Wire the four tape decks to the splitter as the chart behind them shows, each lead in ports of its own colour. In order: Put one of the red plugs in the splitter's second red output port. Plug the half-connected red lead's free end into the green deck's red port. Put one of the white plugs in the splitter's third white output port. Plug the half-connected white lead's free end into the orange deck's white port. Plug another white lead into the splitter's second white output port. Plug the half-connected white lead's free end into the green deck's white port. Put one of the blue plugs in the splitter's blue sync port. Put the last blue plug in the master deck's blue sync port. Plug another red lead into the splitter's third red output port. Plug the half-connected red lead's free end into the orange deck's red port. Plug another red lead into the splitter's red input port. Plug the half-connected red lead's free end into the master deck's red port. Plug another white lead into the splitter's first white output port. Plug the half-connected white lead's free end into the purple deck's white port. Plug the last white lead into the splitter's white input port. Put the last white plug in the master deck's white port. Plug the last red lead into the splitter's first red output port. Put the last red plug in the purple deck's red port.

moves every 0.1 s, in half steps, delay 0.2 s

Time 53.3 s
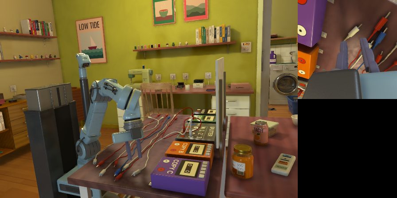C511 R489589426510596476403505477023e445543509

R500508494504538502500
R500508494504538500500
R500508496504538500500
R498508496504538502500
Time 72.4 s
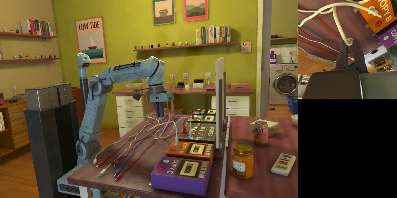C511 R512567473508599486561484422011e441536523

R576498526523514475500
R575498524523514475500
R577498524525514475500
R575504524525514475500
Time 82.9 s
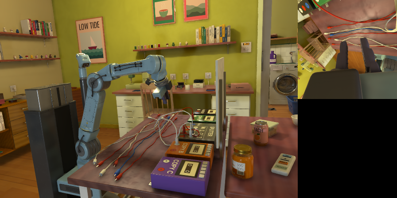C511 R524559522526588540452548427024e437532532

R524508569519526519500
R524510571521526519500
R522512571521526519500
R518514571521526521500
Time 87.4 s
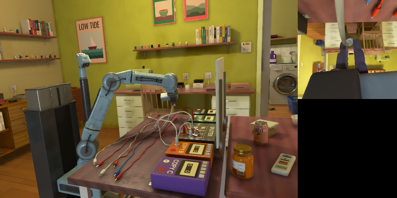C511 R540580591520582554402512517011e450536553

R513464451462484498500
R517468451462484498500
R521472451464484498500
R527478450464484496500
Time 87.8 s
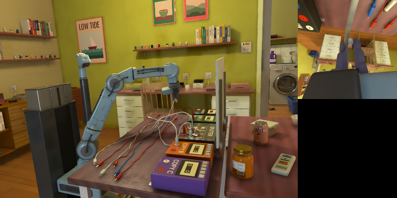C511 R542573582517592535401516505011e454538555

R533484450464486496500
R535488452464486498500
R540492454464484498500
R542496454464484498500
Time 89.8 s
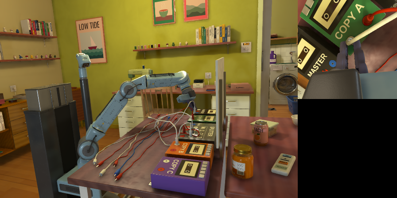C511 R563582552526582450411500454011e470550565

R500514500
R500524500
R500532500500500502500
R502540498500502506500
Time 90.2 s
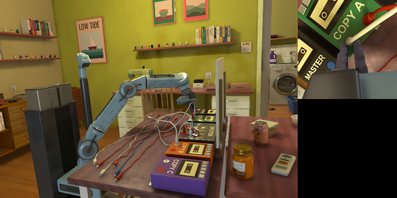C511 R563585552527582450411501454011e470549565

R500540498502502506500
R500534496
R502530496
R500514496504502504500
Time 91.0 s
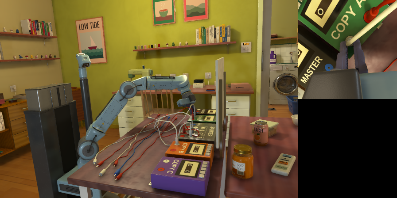C511 R563588553525583450411500454011e470550565

hold
R500496496498502500510
R500496496498502500508
hold
hold
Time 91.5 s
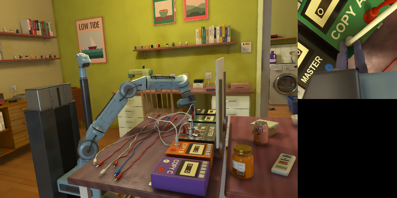C511 R563588552526583450411500454012e470550565

R500496500
R502494504
R501486510500500500504
R497474514
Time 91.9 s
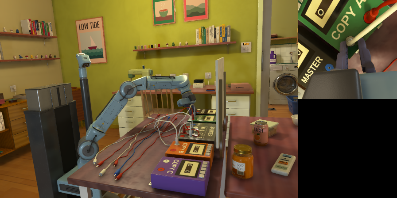C511 R563588552525583450411500455019e470550565

R489452523498496502500
R484430531498490508500
R474422533499484516500
R465426524497480522500
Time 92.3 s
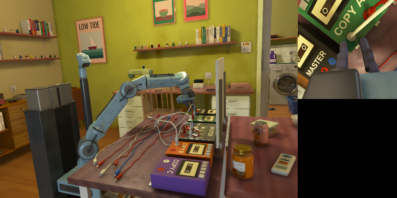C511 R562582555525583450411499454023e470550567

R449436513495476526500
R434448498498474528500
R427462478498474528500
R428474460498474528500
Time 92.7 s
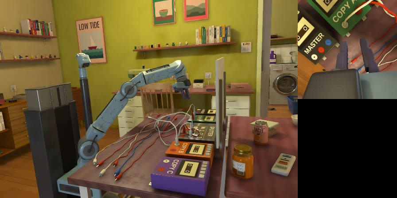C511 R556568561521585451419488443023e469550569

R435486446498474528500
R440492433498474528500
R448498429495476526500
R452500425495476526500
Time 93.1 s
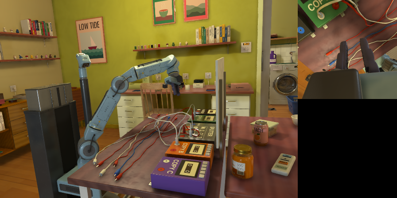C511 R540560555512587453436471429023e457541564

R456502422498474528500
R458504420498474528500
R460506420497474526500
R460506420497474526500
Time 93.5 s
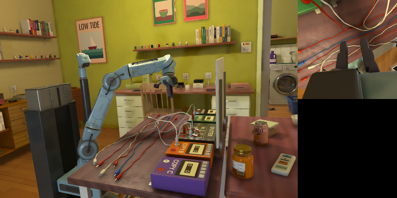C511 R528560537503588452461457419023e448535557

R460504420497476526500
R459506418496476528500
R459506418496474528500
R460506420497474526500
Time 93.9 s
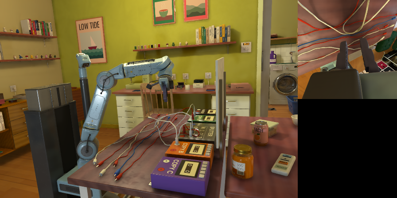C511 R519561520494587450486450414023e443533552

R460504420497474526500
R460506420495474526500
R458510420495474526500
R456510420497474526500
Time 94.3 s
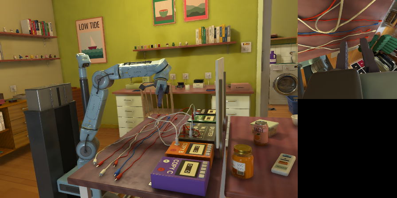C511 R510563502487584447513448416023e439531547

R456512424497476526500
R456516424497476526500
R454518422495474526500
R454518422496474528500
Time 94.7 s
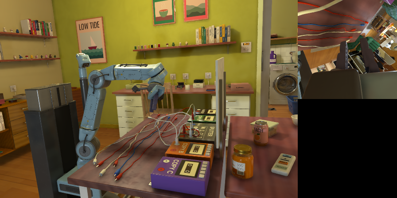C511 R502565487482580442536451421023e435530544

R452520427497474526500
R452522427497474526500
R452522429497474526500
R452526429495474526500
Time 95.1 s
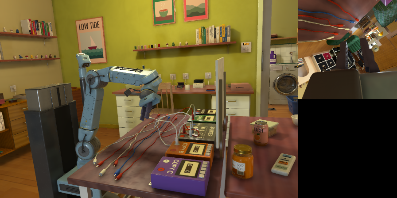C511 R492569471478574436560459431023e432530541

R450526429495474526500
R452526429497474526500
R454530430497474526500
R456538434497474526500
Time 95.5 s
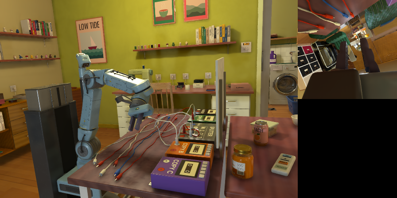C511 R480575453476567429581474448023e429529539

R465550444497476526500
R478564457497476524500
R488562473497480520500
R493544484499488510500
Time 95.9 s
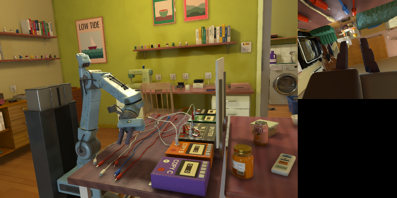C511 R471583439477561424593491465023e430530535

R498526492498494504500
hold
R502500500500500500500
hold
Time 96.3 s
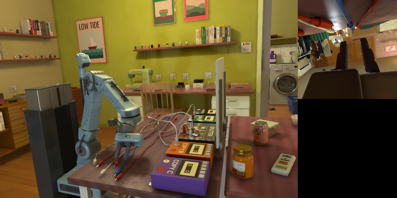C511 R469593435479558421597500474023e433531533

R500500500
R498506492500500500492
R495516474
R492524464
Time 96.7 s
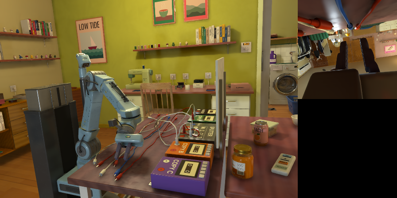C511 R469593434479557421597500475023e433531533

R492528466
R495526476
R497522488
R498516496
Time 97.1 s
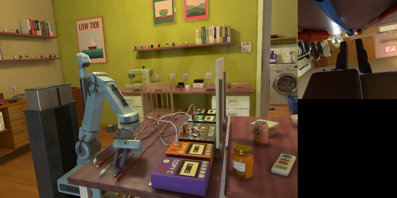C511 R468598428479557421597500475015e437533529

R500510500
R500504500500500500485
R504502500
hold
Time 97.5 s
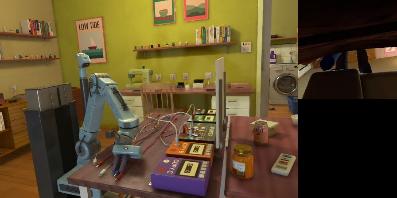C511 R467602427479557421597500475015e439534527

hold
R502500500
hold
hold
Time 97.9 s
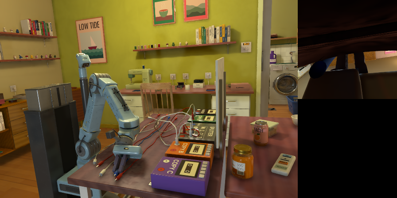C511 R468602427479557421597500475011e440534527

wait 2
R504482498
R506460500502502498500
R515438509512506491500
R525426525521510485500
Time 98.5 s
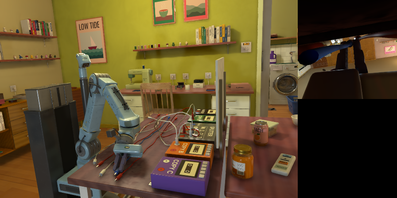C511 R468599426479558421597500475011e439534527

R537434552527512480500
R546452578529512480500
R553462589529512480500
R551468589527512480500
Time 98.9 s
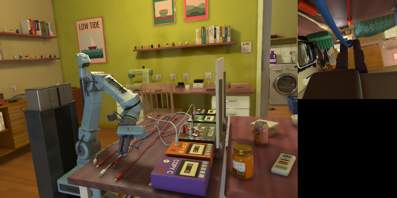C511 R473586432481569430595494468011e434532529

R551470589527512480500
R551470589529512482500
R551470587529514482500
R553470589529514480500
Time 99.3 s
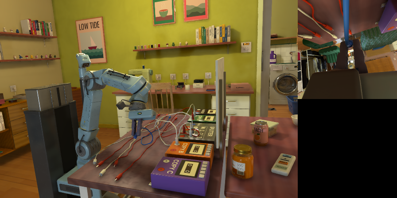C511 R486578454488586450590487457011e432530533

R557472587529514480500
R561474585529512480500
R565478581529512480500
R570480578529514480500
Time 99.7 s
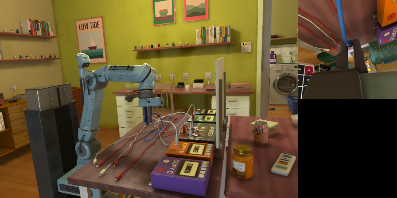C511 R498571473498596471583485446011e433530535

R576486576529514480500
R578488572527512480500
R584490567527512480500
R588492563529512480500
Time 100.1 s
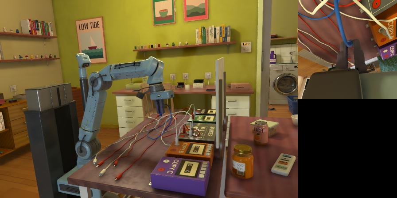C511 R513567490511599491575486436011e438532535

R592496561529512480500
R589496559529514480500
R591498559529514478500
R587502555527512478500
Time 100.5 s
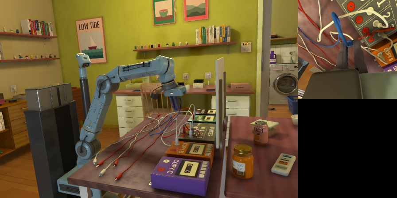C511 R532565504525596510567490427011e447536533

R575524546527512480500
R556550533525512483500
R529566516519510485500
R508568506515508489500
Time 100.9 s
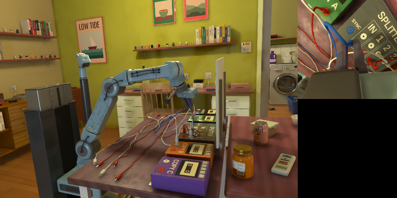C511 R550568515540588526560497420011e456540532

R498554500508504494500
R498538498502502498500
R498518498
hold
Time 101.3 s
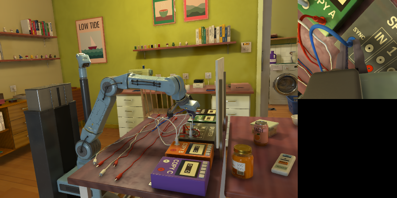C511 R552581517547582532556500417011e454539531

hold
hold
hold
hold
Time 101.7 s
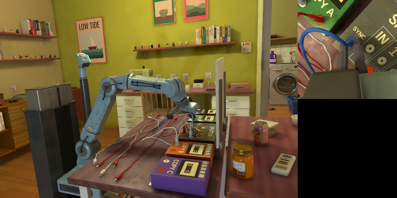C511 R552582517547582532556500417011e453539531

hold
hold
hold
hold
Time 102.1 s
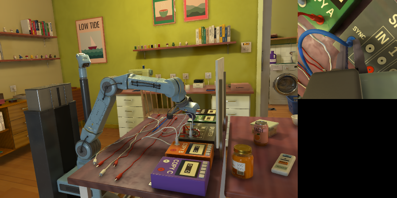C511 R552582516547582532556500417011e453539531

hold
hold
hold
hold
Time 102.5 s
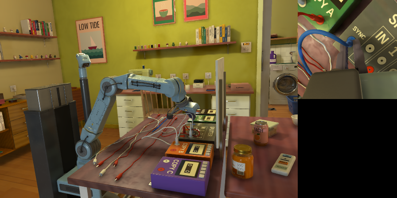C511 R552582516547582532556500417011e453539531

R500506500
R500512500
R502516500
R500516500
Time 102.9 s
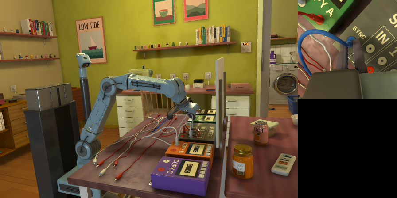C511 R552583517547582532556500417011e453539531

R500524500
R500530500
R500536500500500506500
R500532500
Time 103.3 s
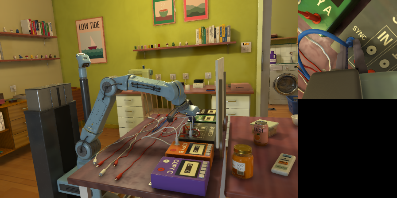C511 R552586517548582532556500417011e453539531

R500530500500500506500
R500528500
R500516500500500506500
R500502500500500502500
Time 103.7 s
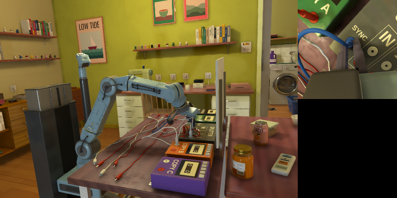C511 R552588517548582532556500417011e454539531

R500498500
hold
hold
hold
